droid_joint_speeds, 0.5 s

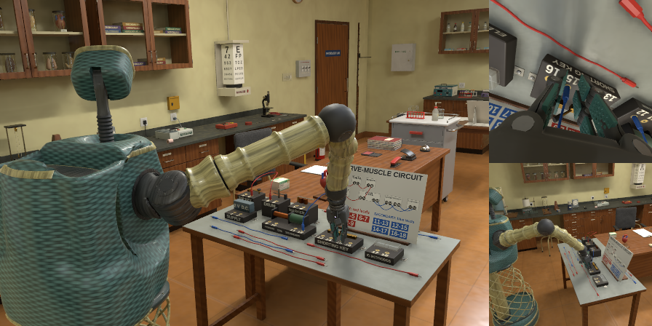R joints 129 50 13 97 -75 -30 31, 776 -527 69, 29 -1 -96, 3 100 0, 22. Torso joints 679. Base. Camera -900 -942 817, 87 44 -24, 44 -90 -4

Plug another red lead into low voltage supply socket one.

[0.30, -0.07, -0.13, 0.15, 0.10, -0.24, 0.41, 0.81, -0.001, 0.000, 0.000, 0.000]
